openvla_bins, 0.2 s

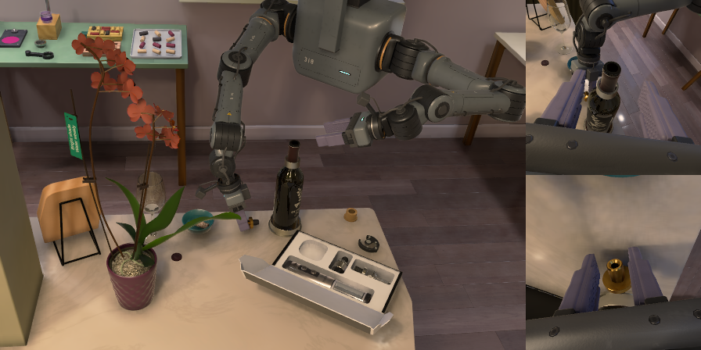R -60 140 1674, 25 83 49, -22 -44 87, 34. L 162 -106 1470, -86 10 49, 37 -55 75, 60. Base. Camera 1150, 7 -79 -60

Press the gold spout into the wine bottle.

128 128 128 128 128 128 0 128 128 128 128 128 128 162 128 128 128
